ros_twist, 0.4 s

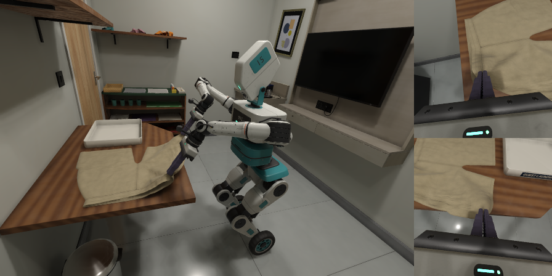R 457 -151 120, 56 -6 -83, -10 -99 0, 4. L 600 207 92, 56 -5 -83, -10 -100 0, 2. Base. Camera 723 938 611, -33 -84 -42, -94 34 7

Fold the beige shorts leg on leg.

right_twist: {linear: {x: -0.089, y: 0.008, z: 0.041}, angular: {x: 0.02, y: 0.10, z: -0.01}}
right_gripper: {position: 0.003}
left_twist: {linear: {x: -0.093, y: 0.008, z: 0.024}, angular: {x: 0.01, y: 0.10, z: 0.00}}
left_gripper: {position: 0.000}
cmd_vel: {linear: {x: 0.000, y: 0.000}, angular: {z: 0.000}}
